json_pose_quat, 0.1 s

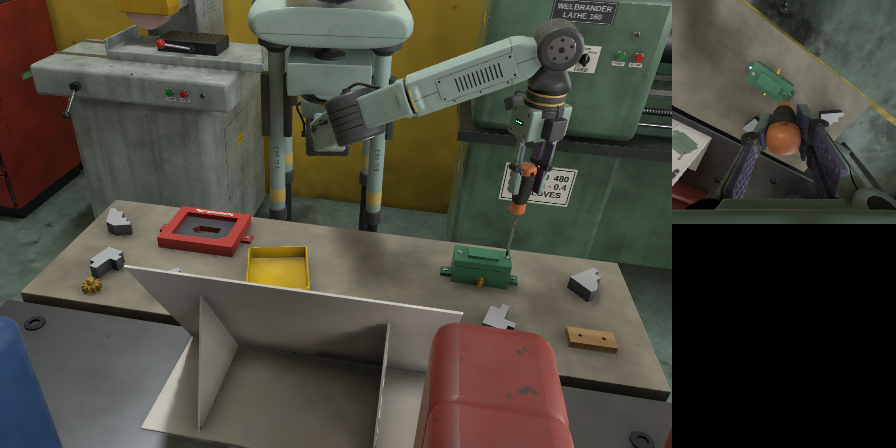R 628 360 1127, 0 0 -100, -39 92 0, 31. Base. Camera 1521 4 1594, -84 2 -54, 0 100 3
{"arm": {"position": [0.628, 0.360, 1.127], "rotation": [0.000, -0.200, 0.980, 0.001], "gripper": 0.031}, "base": [0.000, 0.000, 0.000]}

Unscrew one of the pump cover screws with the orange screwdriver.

{"arm": {"position": [0.627, 0.360, 1.131], "rotation": [0.000, -0.049, 0.999, 0.001], "gripper": 0.022}}
